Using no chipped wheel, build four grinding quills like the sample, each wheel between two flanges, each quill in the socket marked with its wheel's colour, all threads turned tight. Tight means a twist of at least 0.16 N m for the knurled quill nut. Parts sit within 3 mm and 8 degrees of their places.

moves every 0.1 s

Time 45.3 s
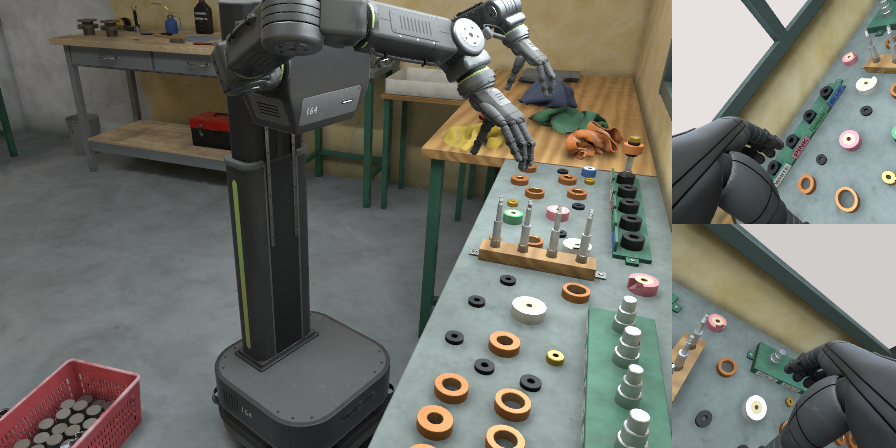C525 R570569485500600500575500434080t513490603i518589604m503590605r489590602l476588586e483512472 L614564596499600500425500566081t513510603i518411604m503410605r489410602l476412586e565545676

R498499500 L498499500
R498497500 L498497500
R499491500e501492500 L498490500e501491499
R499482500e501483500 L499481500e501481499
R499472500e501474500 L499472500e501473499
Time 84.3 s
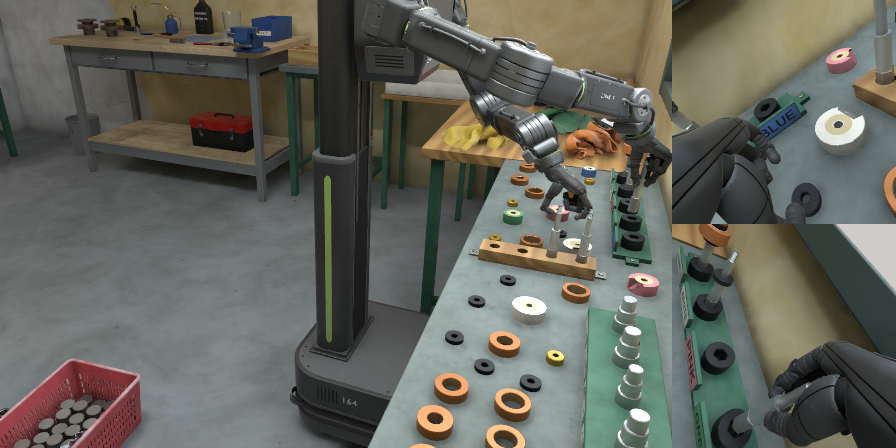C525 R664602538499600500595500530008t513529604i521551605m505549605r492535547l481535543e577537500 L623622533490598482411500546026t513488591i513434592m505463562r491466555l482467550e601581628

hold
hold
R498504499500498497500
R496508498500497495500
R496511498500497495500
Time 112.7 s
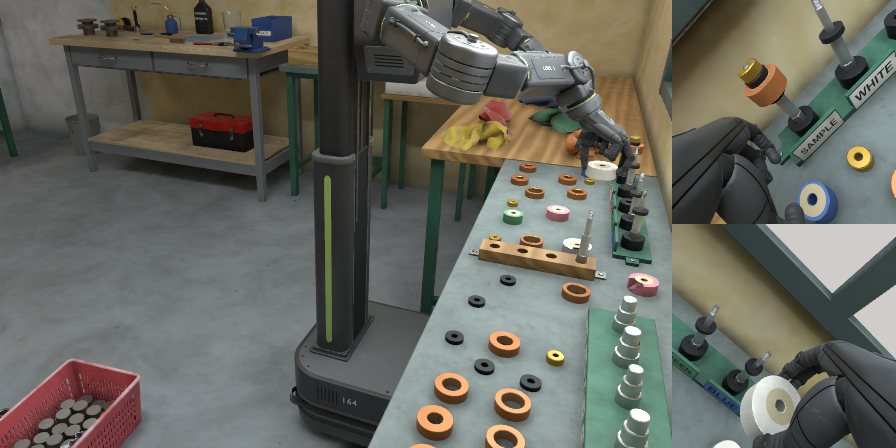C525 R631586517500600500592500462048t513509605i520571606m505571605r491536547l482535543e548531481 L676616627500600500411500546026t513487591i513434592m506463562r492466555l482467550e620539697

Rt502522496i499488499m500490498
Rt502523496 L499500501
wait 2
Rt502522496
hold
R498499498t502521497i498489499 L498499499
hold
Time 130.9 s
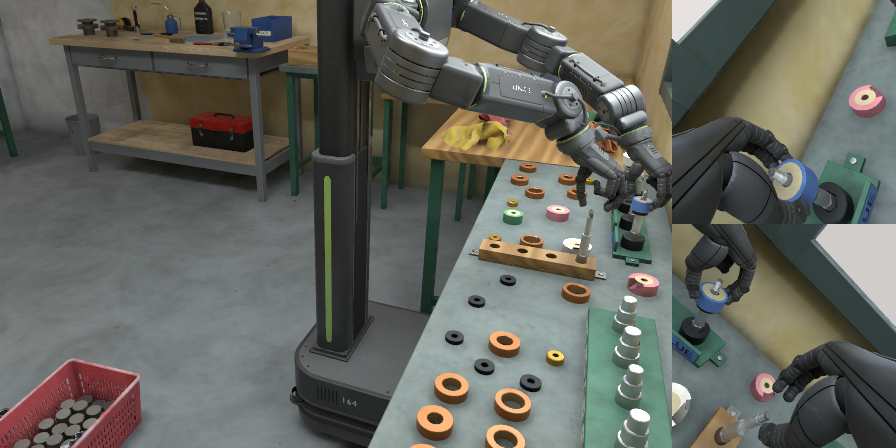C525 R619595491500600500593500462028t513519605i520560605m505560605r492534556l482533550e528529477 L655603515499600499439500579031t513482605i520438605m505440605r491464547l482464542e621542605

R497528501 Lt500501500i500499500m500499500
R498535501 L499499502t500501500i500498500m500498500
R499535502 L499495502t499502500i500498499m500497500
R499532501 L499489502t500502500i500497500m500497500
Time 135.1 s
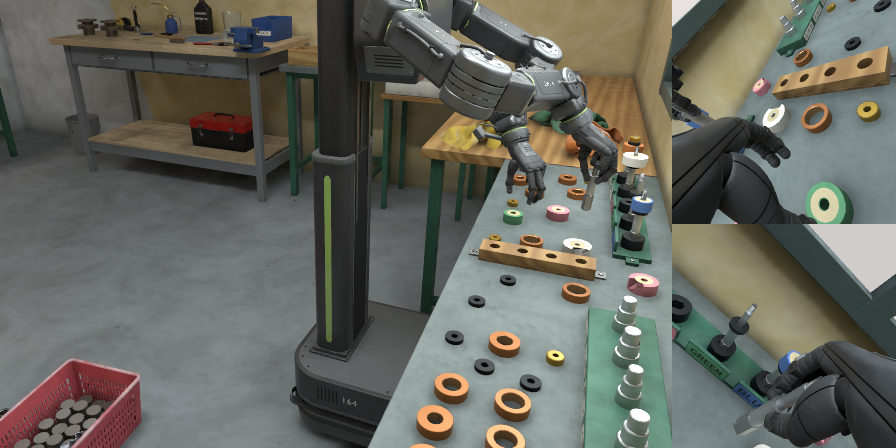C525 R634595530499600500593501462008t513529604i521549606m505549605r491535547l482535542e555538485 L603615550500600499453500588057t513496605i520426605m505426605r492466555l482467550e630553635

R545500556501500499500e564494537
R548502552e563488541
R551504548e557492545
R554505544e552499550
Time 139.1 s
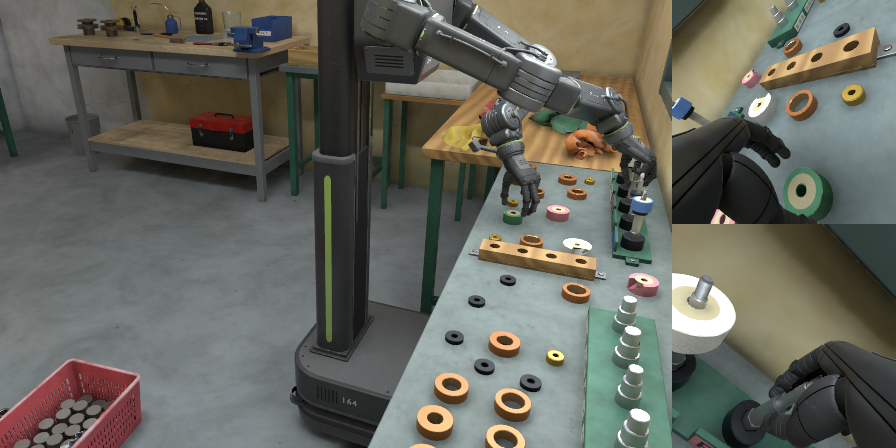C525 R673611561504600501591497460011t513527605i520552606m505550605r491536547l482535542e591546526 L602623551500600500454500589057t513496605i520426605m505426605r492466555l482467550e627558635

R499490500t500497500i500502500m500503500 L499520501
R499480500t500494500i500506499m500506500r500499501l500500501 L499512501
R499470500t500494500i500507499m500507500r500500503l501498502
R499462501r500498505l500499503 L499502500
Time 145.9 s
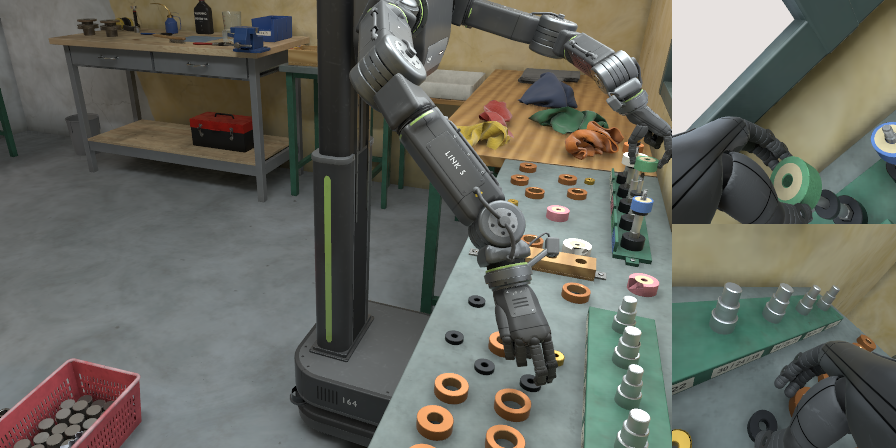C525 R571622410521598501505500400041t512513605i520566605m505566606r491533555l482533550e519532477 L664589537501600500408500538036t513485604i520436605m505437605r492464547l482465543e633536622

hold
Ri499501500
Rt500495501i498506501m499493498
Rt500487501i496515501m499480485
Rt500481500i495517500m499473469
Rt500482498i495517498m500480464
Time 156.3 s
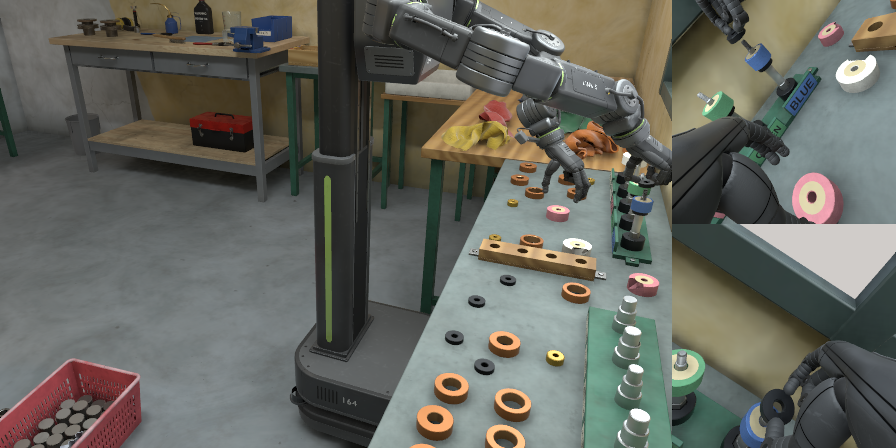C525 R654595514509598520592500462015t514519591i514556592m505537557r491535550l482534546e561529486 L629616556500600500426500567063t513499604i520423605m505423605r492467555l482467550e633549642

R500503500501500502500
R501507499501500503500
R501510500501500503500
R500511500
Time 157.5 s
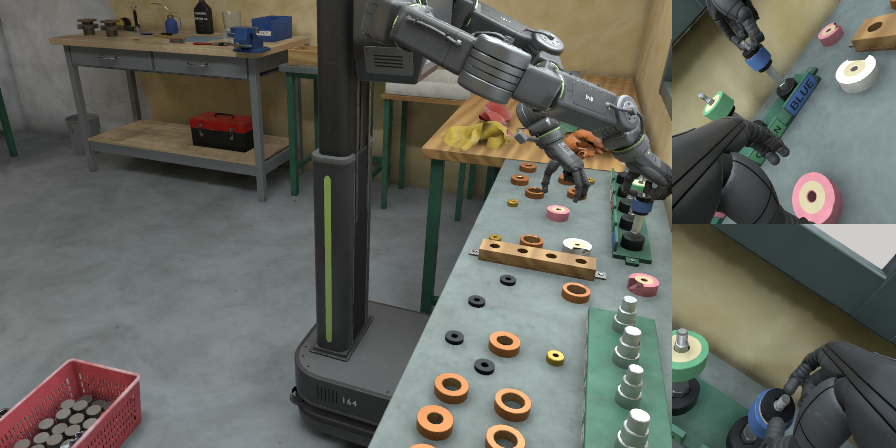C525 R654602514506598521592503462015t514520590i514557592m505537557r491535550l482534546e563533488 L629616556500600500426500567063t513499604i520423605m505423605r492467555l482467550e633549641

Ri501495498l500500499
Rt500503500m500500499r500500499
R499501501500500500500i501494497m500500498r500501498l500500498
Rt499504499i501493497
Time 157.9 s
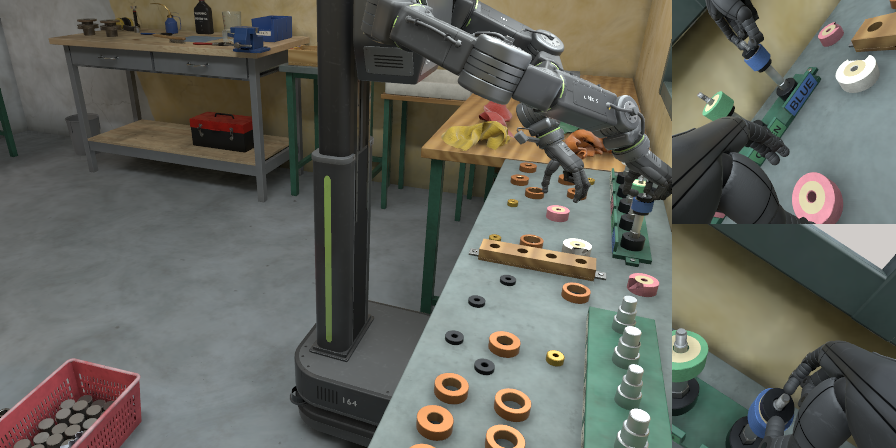C525 R654602514506598521592503462015t515520590i514557592m505537555r491535549l482534545e563533488 L629616556500600500426500567063t513499604i520423605m505423605r492467555l482467550e633549641

Rm500500498r500501498l501501498
Rm500500498
Rl500501499e499512502
Re493525503
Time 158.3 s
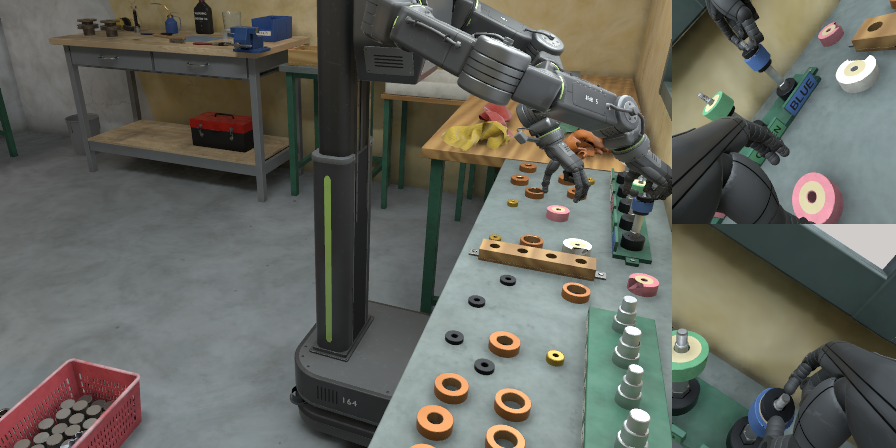C525 R654602514505598521592503462014t515520590i514557592m505537553r491536548l482535543e563533488 L629616556500600500426500567063t513499604i520423605m505423605r492467555l482467550e633549641

Re489536505
Re488542508
Re488545512
Re489545515
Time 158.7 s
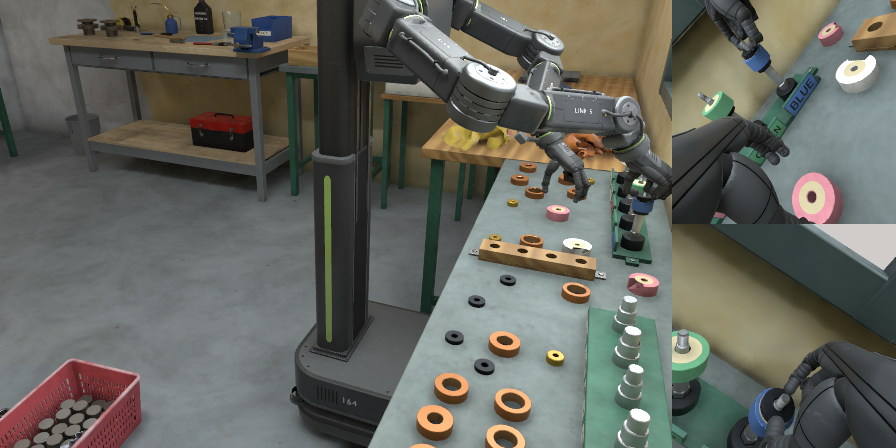C525 R654602515505598521593503462014t515520590i514557592m505537553r491536548l481535543e560545490 L629616556500600500426500567063t513499604i520423605m505423605r492467555l482467550e633549641

Re491545519
Re492544523
R499502500e494544527
Re496544531
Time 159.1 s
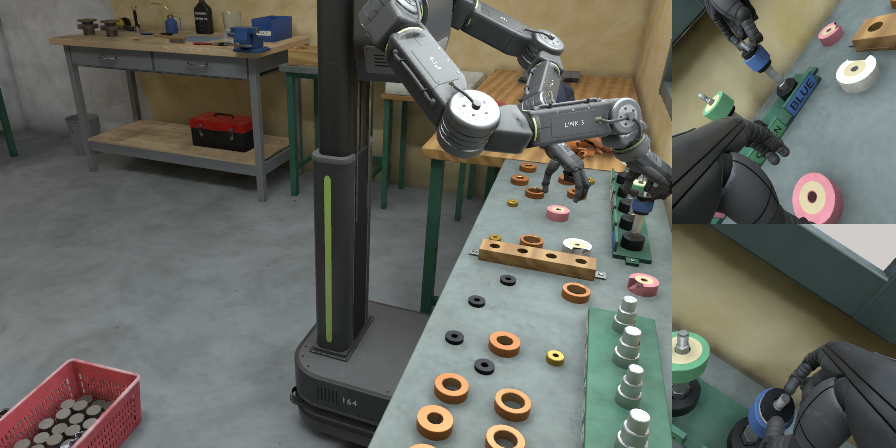C525 R654602515505598521593503463014t515520590i514557592m505537553r491536548l481535543e557558496 L629616556500600500426500567063t513499604i520423605m505423605r492467555l482467550e633549642

Rt499503499i501494497r500500499e498542535
R498502499t500501500i501497499e500532529
Rt500499500i500501500r500500501e500517517
Rr500500501
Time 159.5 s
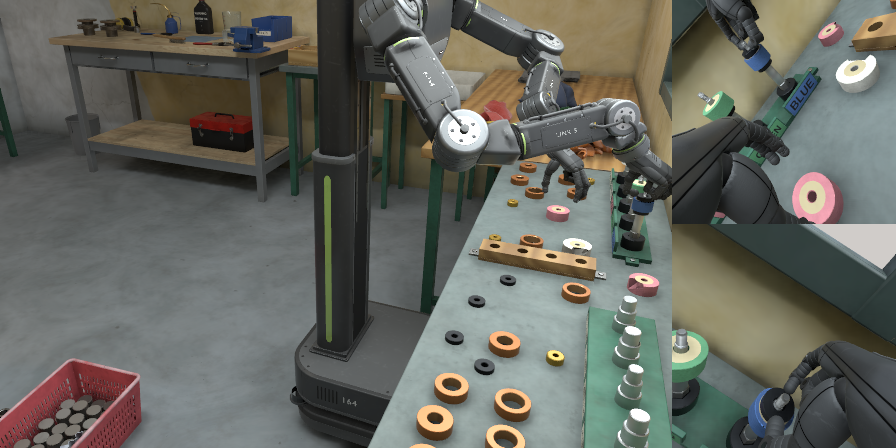C525 R654602514505598521593503462015t515520590i514558592m505537553r491536547l481535543e556568504 L629616556500600500426500567063t513499604i520423605m505423605r492467555l482467550e633549641

Rt499498500i499502500
R499494500t499497501i499502500
R499484500t499495501i499504500
R489477494t498492500i499507499m500499504r500498502l501498502
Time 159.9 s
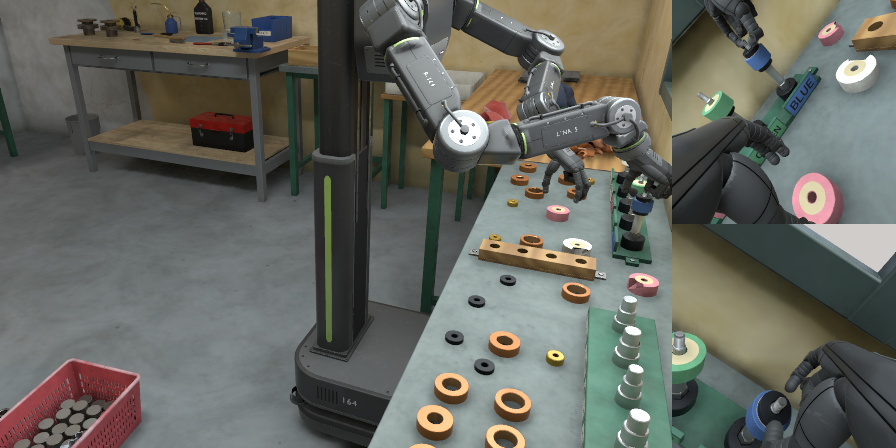C525 R654600514505598521593503462021t514516591i514561592m505537553r492536548l481535543e556568504 L630616556500600500426500567063t513499604i520423605m505423605r492467555l482467550e633549641

R475476485t499496500m500499506r500498503l500499502
R459483474m500499506r500498504l501498505
R448493465i500501500m500500505r500500505l500499503
R441501460m500500504r500500504
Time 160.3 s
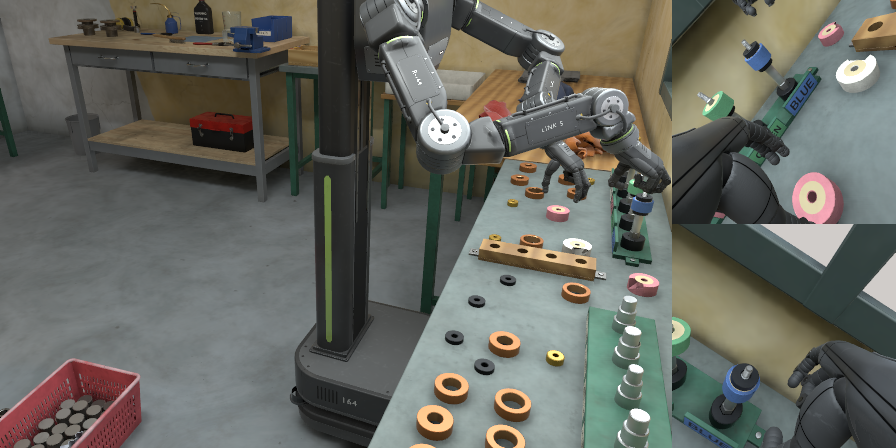C525 R642596505506598521592503462026t513513591i513566591m505536560r492534553l482533547e546567498 L629616556500600500426500567063t513499604i520423605m505423605r492467555l482467550e633549642

R437506457l500500501
R436508457r500500502l501500501
R436509457 L500499501
R437510458l500500501
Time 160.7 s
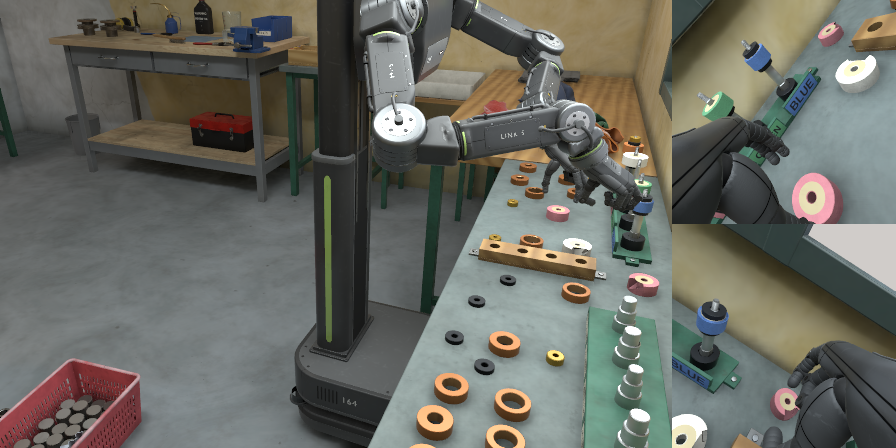C525 R623598491506598521592503462026t513513591i513566591m505536562r492534555l482533548e526562490 L629616556500600500426500567063t513499604i520423605m505423605r492467555l482467550e633549642

R437511458l500500502
R437512458e444464489
R437513458
R437514458500501500500
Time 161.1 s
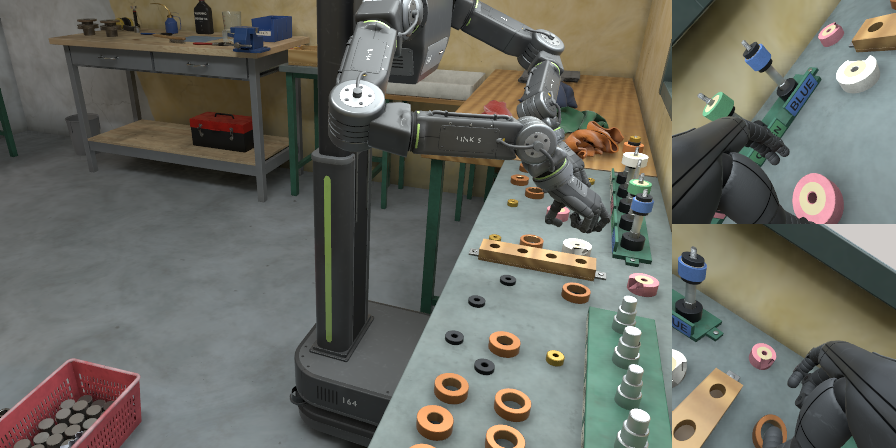C525 R603603477506597521592503462026t513513591i513566591m505536562r492534556l482533550e507551486 L630616556500600500426500567063t513499604i520423605m505423605r492467555l482467550e633549642

R437515459499502500500
R438516459499503500500
R439517459e475460498
R439518459499503500500e475485507
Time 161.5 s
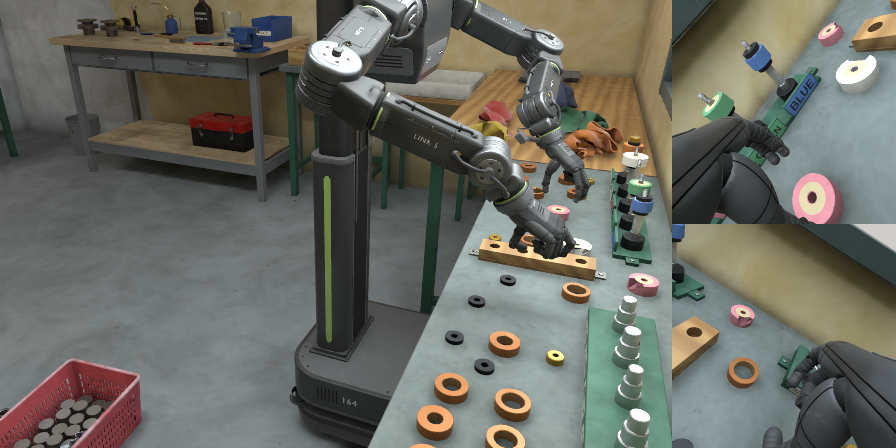C525 R584608463507598521592502460026t513513591i513566591m505536562r492534556l482533550e496535483 L630616556500600500426500567063t513499604i520423605m505423605r492467555l482467550e633549642

R438520459499503500500e471512518
R437521459499503500500e472526523
R436522459499503500500e477531524
R437523461499503500500e484531522
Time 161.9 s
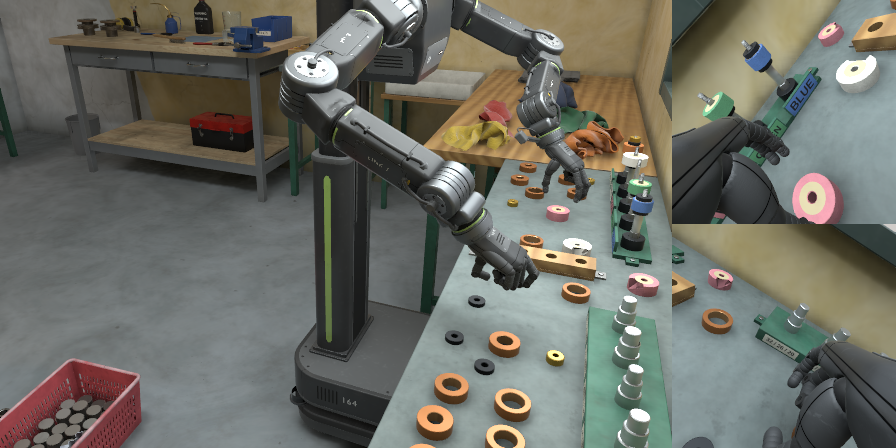C525 R566614449509598520590501457026t513513591i513566591m505536562r492534556l482533550e487540489 L629616556500600500426500567063t513499604i520423605m505423605r492467555l482467550e633549642

R440523463499503500500e492529518
R449521469e498525514
R459518477500502500500e502519508
R474512486500501500500
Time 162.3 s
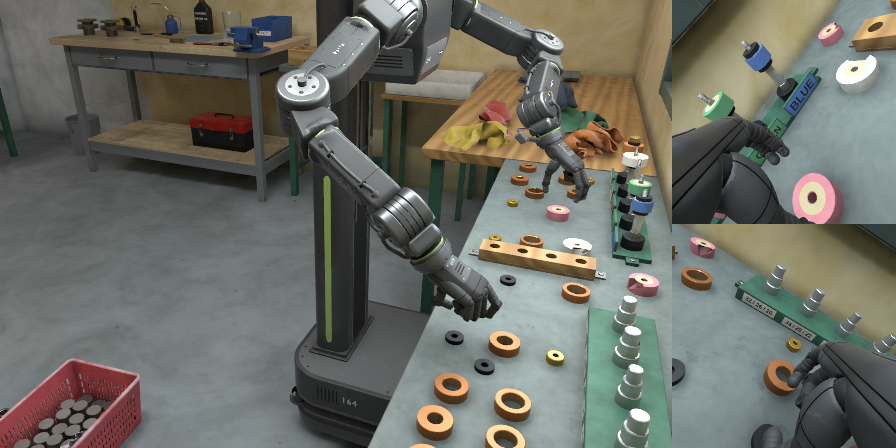C525 R550621438510598519589500454026t513513591i513566591m505536562r492534556l482533550e484548494 L630616556500600500426500567063t513499604i520423605m505423605r492467555l482467550e633549642

R486506494
hold
hold
hold
R499508501
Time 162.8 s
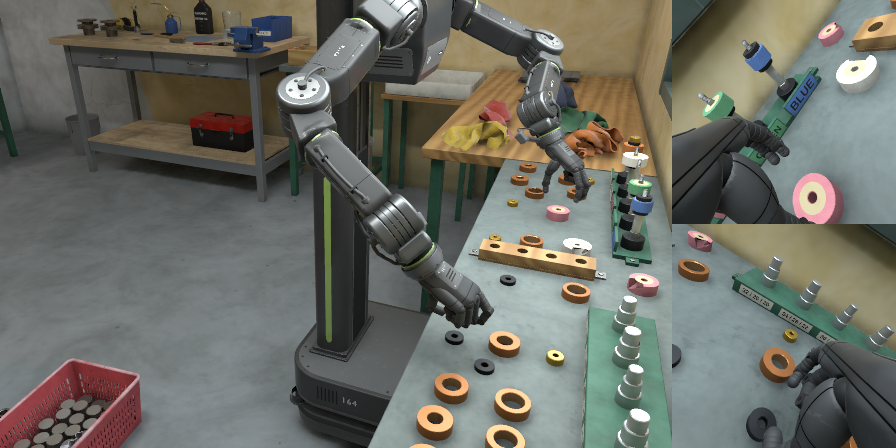C525 R548622437510598519589500454026t513513591i513566591m505536562r492534556l482533550e485550495 L630616556500600500426500567063t513499604i520423605m505423605r492467555l482467550e633549642

R498516501
R498523502
R499524502
R499522502
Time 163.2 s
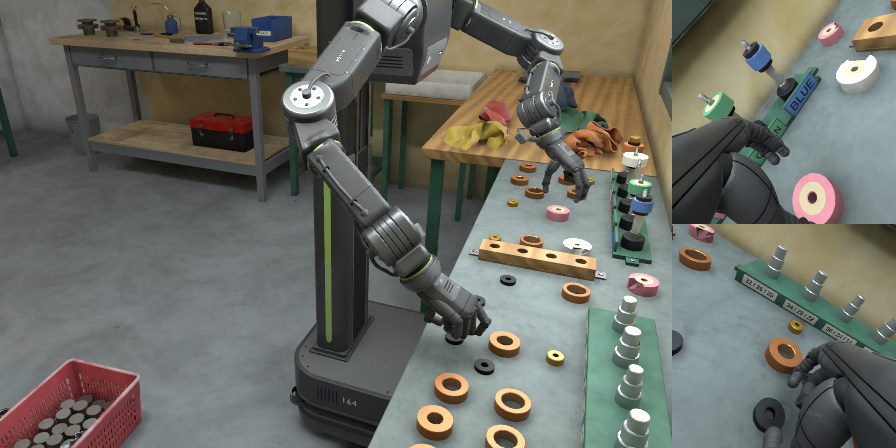C525 R547628437510598519589500454026t513513591i513566591m505536562r492534556l482533550e487554495 L630616556500600500426500567063t513499604i520423605m505423605r492467555l482467550e633549642

R500518501
hold
hold
R499501501
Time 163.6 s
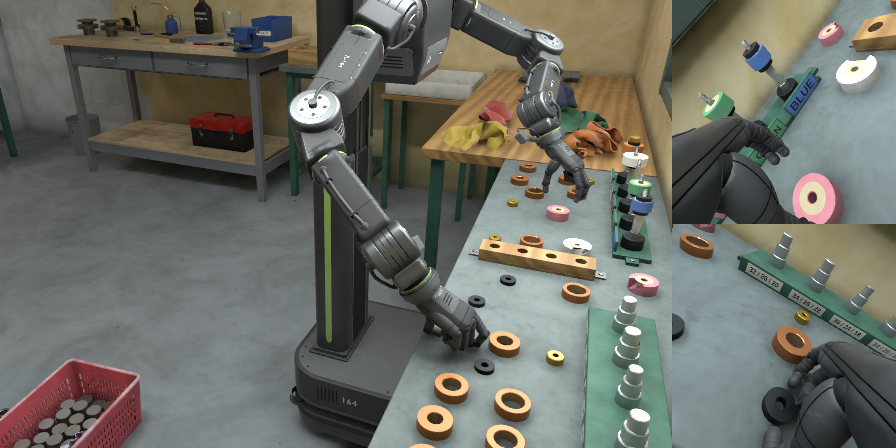C525 R547632437510598519589500454025t513513591i513566591m505536562r492534556l482533550e490557496 L630616556500600500426500567063t513499604i520423605m505423605r492467555l482467550e633549642

hold
hold
Rt500502500i500497500
Rt500505500i500495500
hold
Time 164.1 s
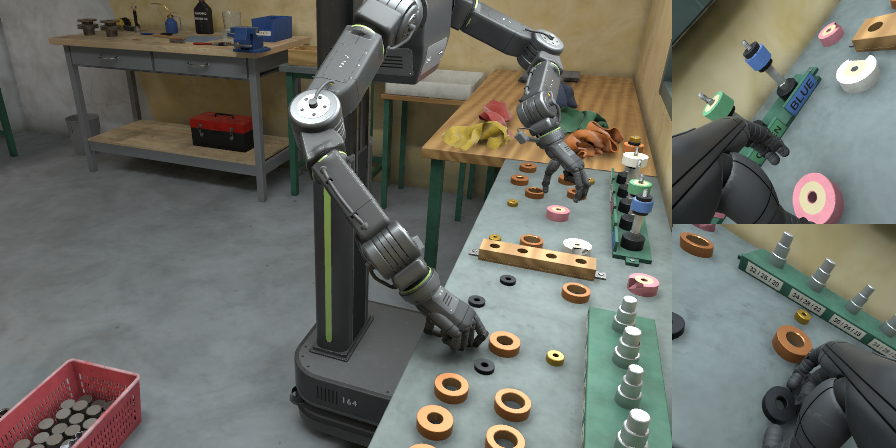C525 R547633437509598519589500454022t513515590i514563591m505536562r492534556l482533550e490557496 L630616556500600500426500567063t513499604i520423605m505423605r492467555l482467550e633549642

Ri500495500
Ri500495500
hold
Rt500502500i500496500
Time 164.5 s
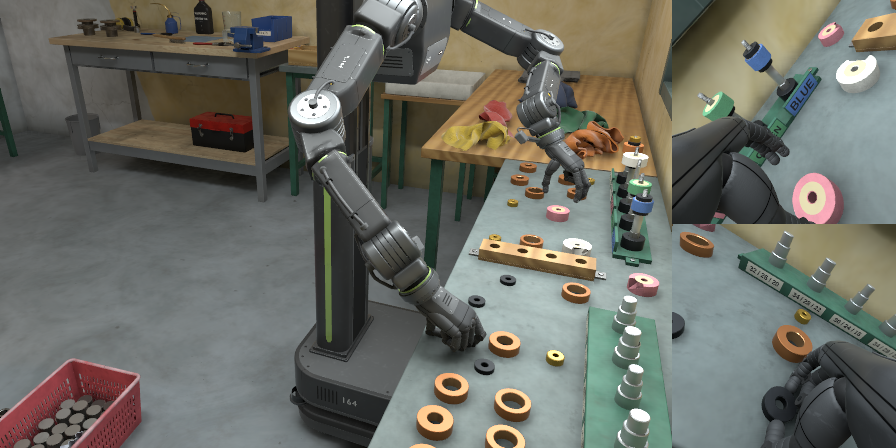C525 R547633437509598519589500454016t514518590i514557591m505536562r492534556l482533550e490558496 L630616556500600500426500567063t513499604i520423605m505423605r492467555l482467550e633549642

Rt501503500i501496500
Rt501504500i500500501
Rt500501500i500499500
Rt500503499i501496498m500500498r500500498l500500498
Rt500503499m500500497l501500498
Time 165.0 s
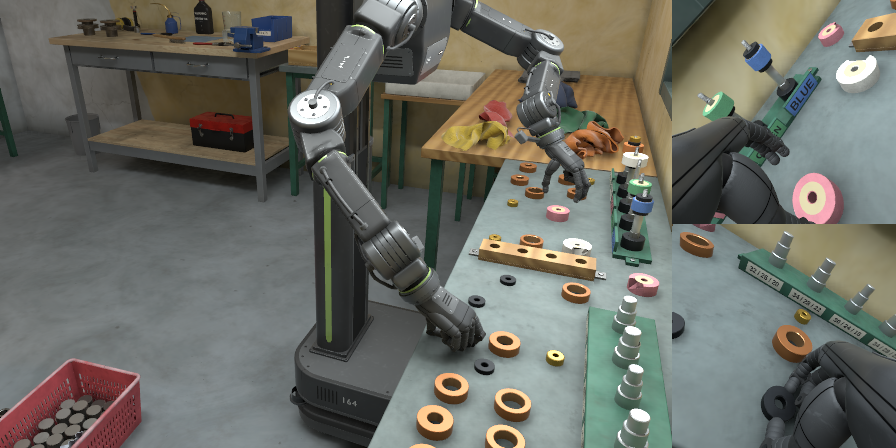C525 R547633437510598519589500454015t514519590i514557591m505536562r492534555l482533550e490558496 L630616556500600500426500567063t513499604i520423605m505423605r492467555l482467550e633549642

R500498501t500505499i501494498r500500497
R500492502t500504499m500500497l501500498
R502485503m500500497r500500498
R512480512t500502499i501495499r500500498l500500498
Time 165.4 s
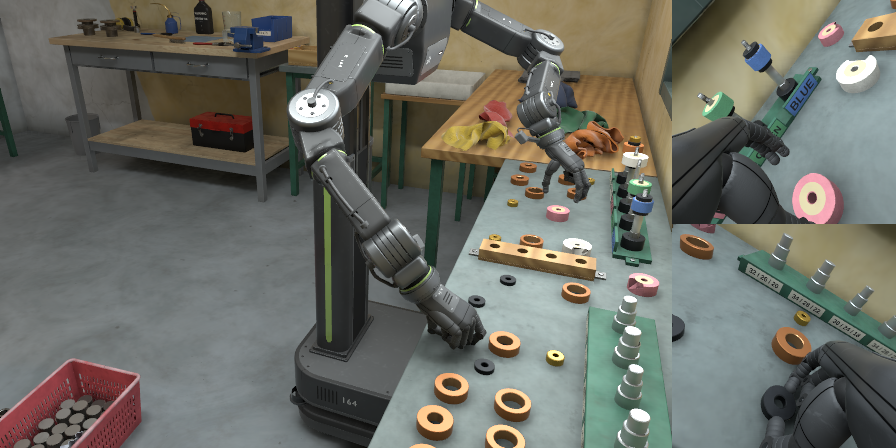C525 R548631437509598519589500454014t514520591i514557591m505536558r492534553l483533547e489556496 L630616556500600500426500567063t513499604i520423605m505423605r492467555l482467550e633549642

R523478524t499501499i500496499m500500498r500500498l500500498e485478496
R536477536500499500500m500501499r500501498l500501499
R545477545
R550477550t500502499i501495498
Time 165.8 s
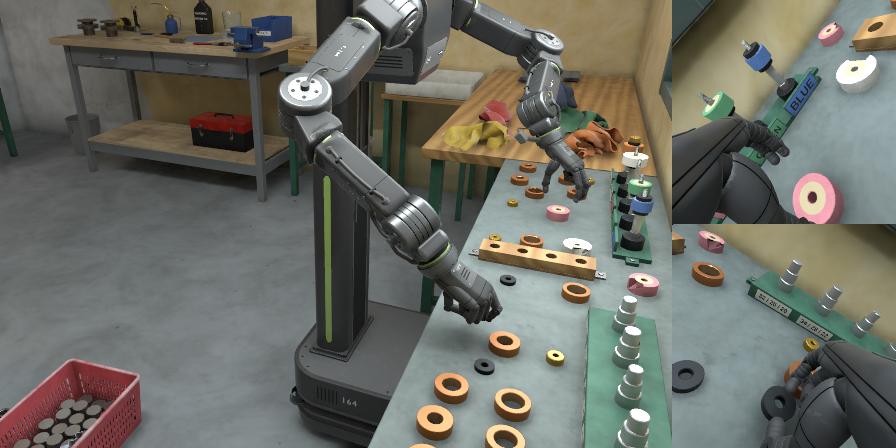C525 R557625446509598518589501454014t514520590i514557592m505537556r492534550l482534546e485549494 L630616556500600500426500567063t513499604i520423605m505423605r492467555l482467550e633549642

R553477552500499499500l500501499
R553478554t500503499i501494498m500500499r500501499
R553479554501498499500m500500498r500501498
R553479554l500500498
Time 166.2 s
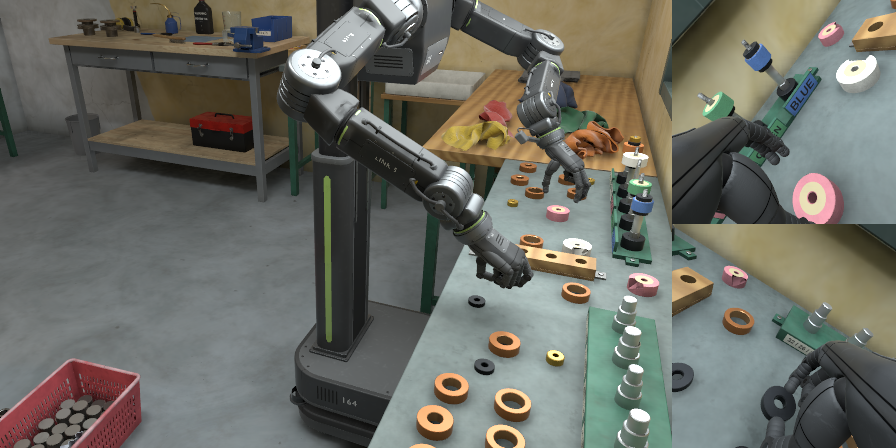C525 R573618462508598518589501455014t514520591i514557592m505537555r492535549l482534545e488539488 L630616556500600500426500567063t513499604i520423605m505423605r492467555l482467550e633549642

R553478553t500504498m500500498r500501498
R554478552500499499500m500501498l500501499
R554479552
R554480552
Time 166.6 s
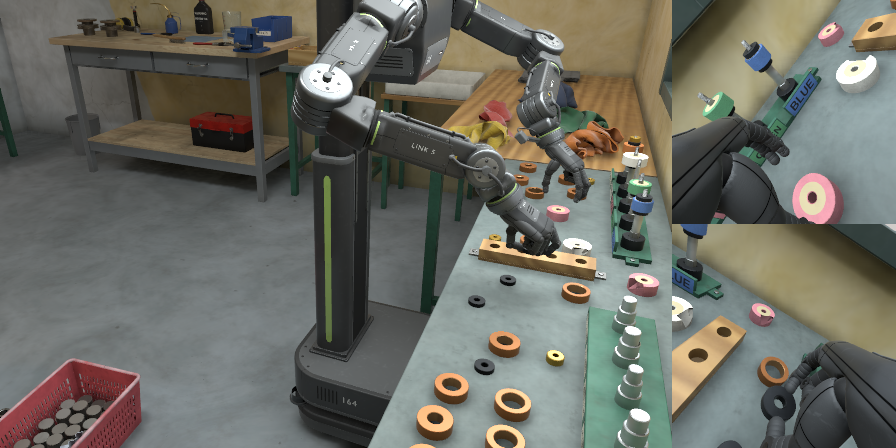C525 R589612479508598519590501457014t514520591i514557592m505538553r492536548l482535543e493547488 L630616556500600500426500567063t513499604i520423605m505423605r492467555l482467550e633549642

R554481552500499499500
R554481552
R555482552500498499500
R554482552
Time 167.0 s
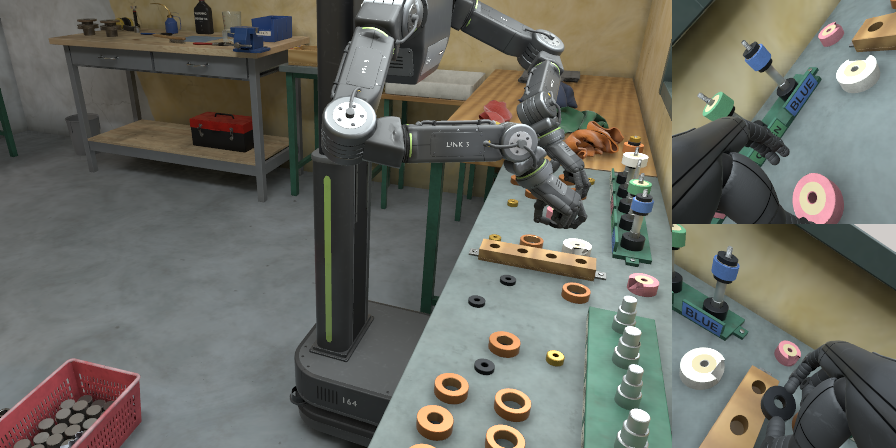C525 R606607495508598519590501457015t514520591i514557592m505538553r492536548l482535543e506562492 L630616556500600500426500567063t513499604i520423605m505423605r492467555l482467550e633549642

R554483553
R554483553
R554484553500499499500
R554485553
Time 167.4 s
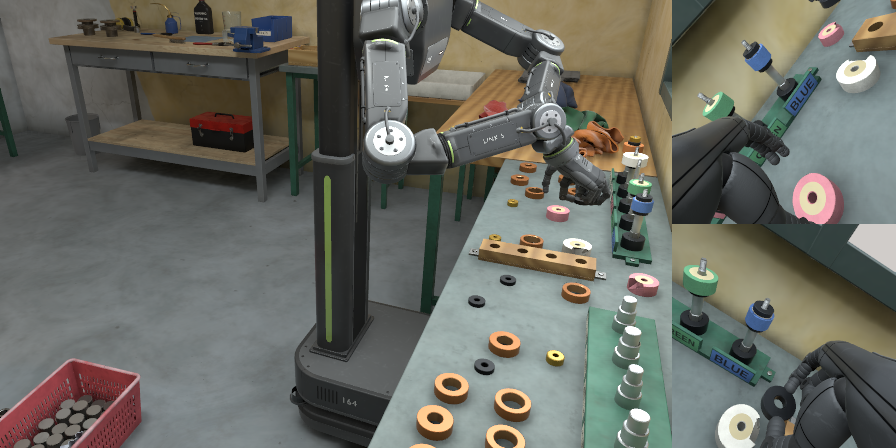C525 R623602511508598519591500458015t514520591i514557592m505538553r492536548l482535543e524573499 L630616556500600500426500567063t513499604i520423605m505423605r492467555l482467550e633549641

R554486553500498500500e566509521
R554486554e567498515
R554487553e566491515
R554488552500499499500e564491522
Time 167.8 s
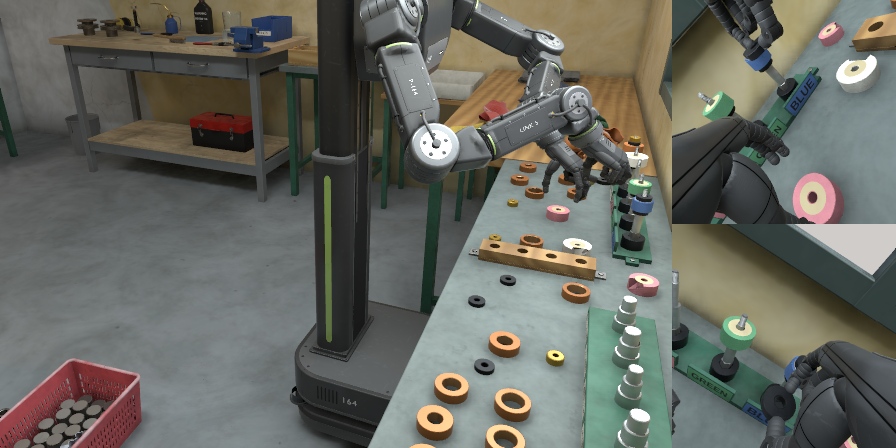C525 R640598528508598519592501460015t514520591i514557592m505538553r492536548l482535543e545574505 L630616556500600500426500567063t513499604i520423605m505423605r492467555l482467550e633549641

R554489552500499499500
R554491553
R553493553500499499500
R552495553e556480534
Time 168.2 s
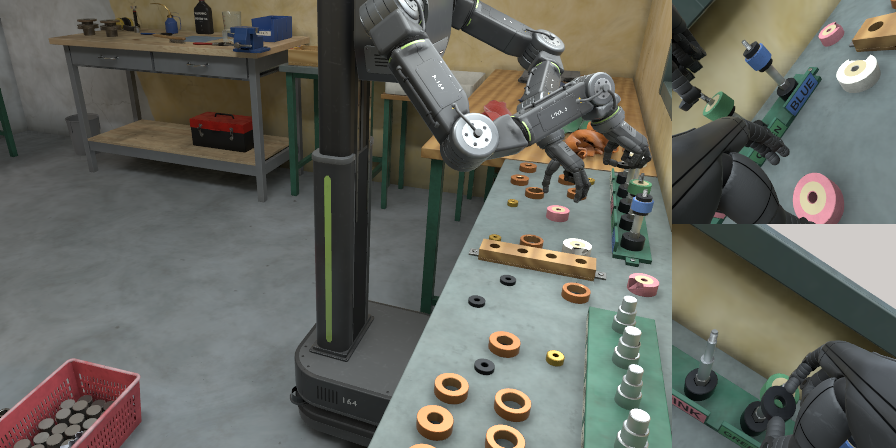C525 R657596545508598519592501461015t514520591i514557592m505538553r492536548l482535543e564572516 L630616556500600500426500567063t513499604i520423605m505423605r492467555l482467550e633549641

R549497550500498499500e553470526
R541497540e545467518
R531498529e534471514
R518498517e521481509
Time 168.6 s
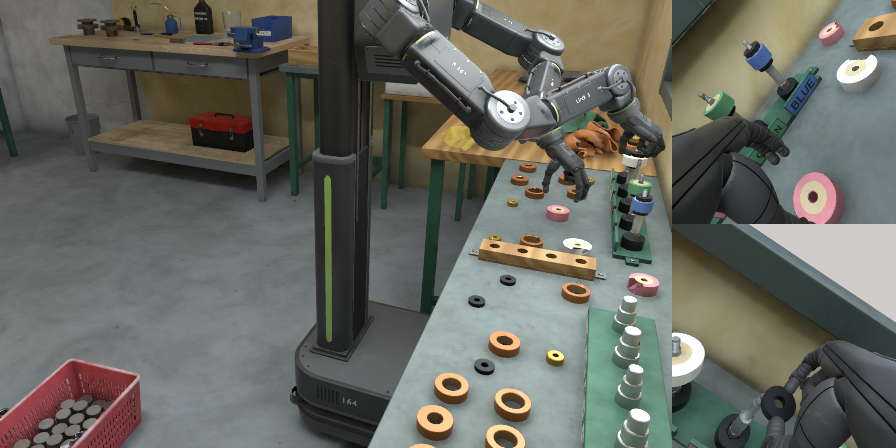C525 R671595559508598519593500462015t514520591i514557592m505538553r492536548l482535543e579563524 L630616556500600500426500567063t513499604i520423605m505423605r492467555l482467550e633549641

hold
hold
R499500501500500500500t499502499i501495498
Rt499501499i500496499m500499502r500499501l500499501
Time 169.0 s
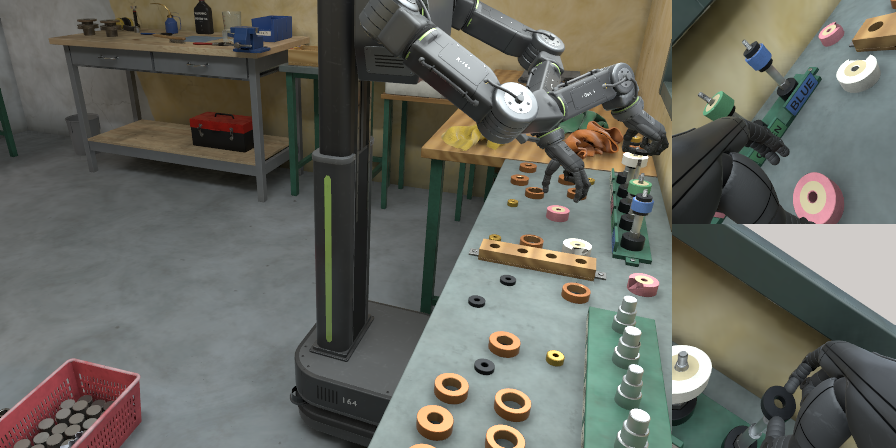C525 R673595561508598519593500462015t514520591i514557592m505538553r492536548l482535543e581561525 L630616556500600500426500567063t513499604i520423605m505423605r492467555l482467550e633549641

Ri501496499m500499503r500499502l500499502
R499500500m500499503
R498504498501500499500t500501499i501496498m500500502r500500502
R498508496502500498500
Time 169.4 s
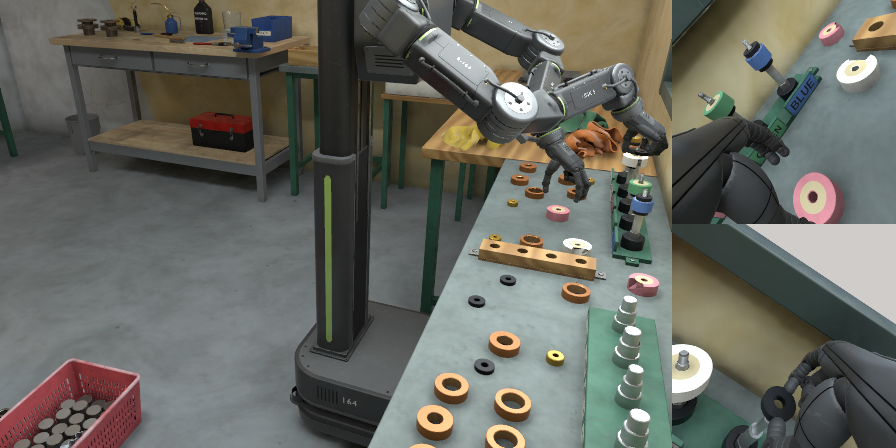C525 R673595561508598519593500462014t513520591i515557592m505537556r492535550l482534545e581561525 L630616556500600500426500567063t513499604i520423605m505423605r492467555l482467550e633549642

R498511496
R498513498502500499500
R498516499
R498520500
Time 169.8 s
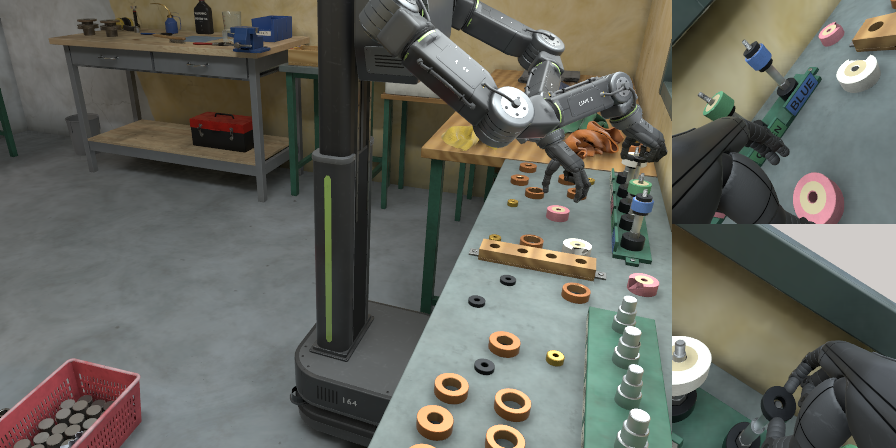C525 R673599560509597521593500462015t513520591i515557592m505537556r492535550l482534545e580563525 L630616556500600500426500567063t513499604i520423605m505423605r492467555l482467550e633549642

R499524500
R498527500
R499525501
R498521501
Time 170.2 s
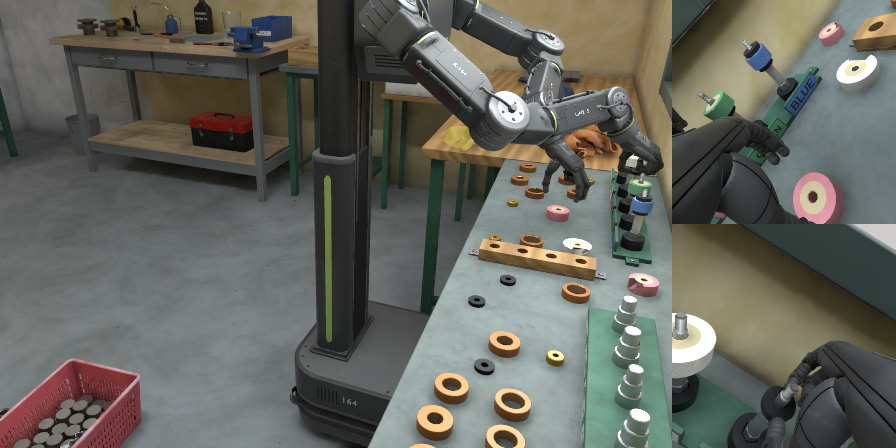C525 R673607560509597522593500462015t513520591i515557592m505537556r492535550l482534545e578565526 L630616556500600500426500567063t513499604i520423605m505423605r492467555l482467550e633549642

hold
R499506501
hold
R499500500
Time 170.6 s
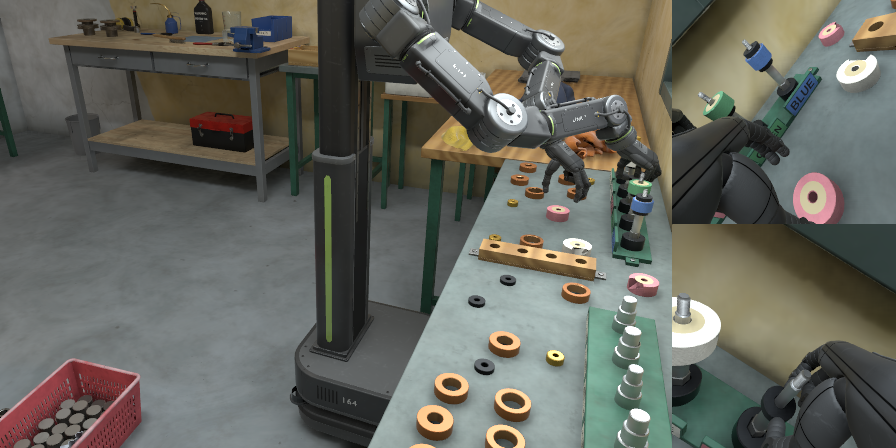C525 R673611560509597522593500462014t513520591i515557592m505537556r492535550l482534545e578566527 L630616556500600500426500567063t513499604i520423605m505423605r492467555l482467550e633549642

hold
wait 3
R499500499
hold
hold
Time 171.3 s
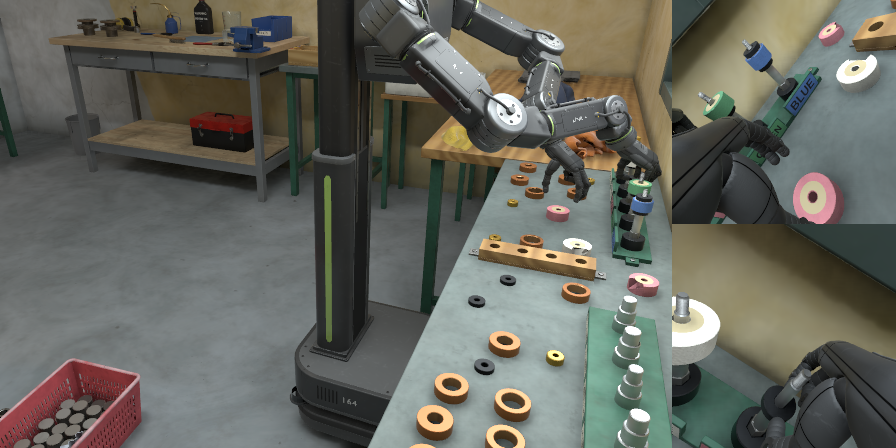C525 R673611560509597522593500462015t514520590i515557591m505537556r492535550l482534545e578566527 L630616556500600500426500567063t513499604i520423605m505423605r492467555l482467550e633549642

hold
Ri500497499m500500501 L500509501
R499500500500501500500t500501500i500499500m500500501 L501517501e497506498
Rt500499500i500501500m500500499 L501525501e495510497
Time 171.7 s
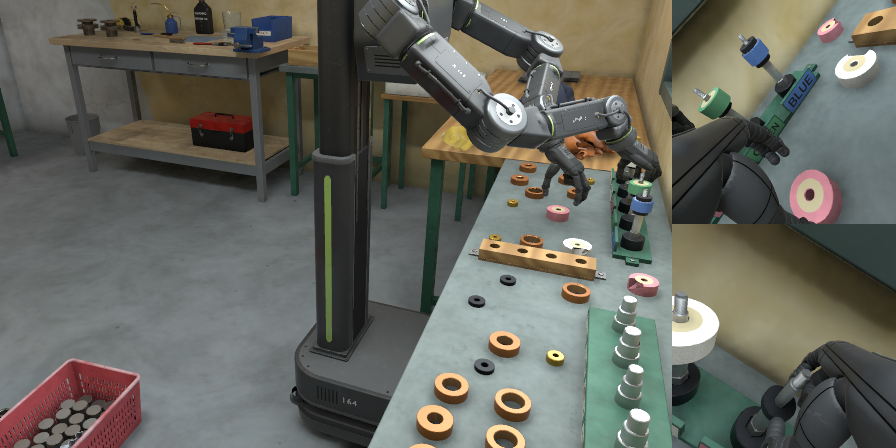C525 R673611560509597521592500462015t514520591i514557592m505537557r492535550l482534545e578566527 L630619556500600500426500567063t513499604i520423605m505423605r492467555l482467550e633550641

R499499501500500500500t500498500m500500499 L500527501e494511496
R499495501t500497500i500502500 L499524500
R499489501t500497500i500503500 L499520500
R499480500t499495500i499507500m500500501r500500501l500500501
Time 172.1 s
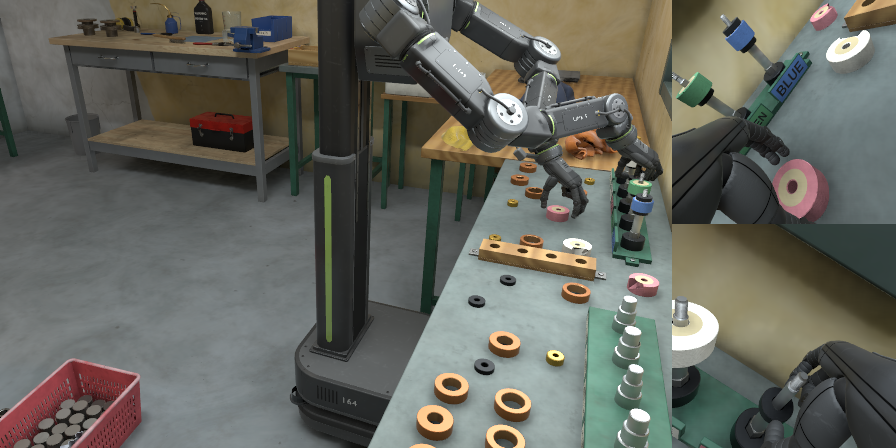C525 R673609560509597521593500462019t514517591i514560592m505537556r492535550l482534545e578566527 L630627556500600500426500567063t513499604i520423605m505423605r492467555l482467550e631553640

R499472500i499507500m500499504r500499502l500499502 L499506501
R499463500m500500505r500498503l500499503e506487491 L499502501
R499458500m500500504r500498503l501499502e508484490
R499460500m500500503r500500503l501499503e509481488
